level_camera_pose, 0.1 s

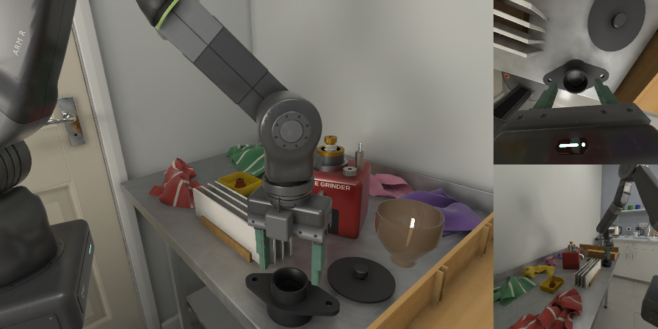R 45 315 386, 0 100 0, 88 0 -48, 73. Base. Camera 396, -2 35 94, 100 7 0
R511579347500600500588500452073 B500500500

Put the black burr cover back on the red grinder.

R511580347
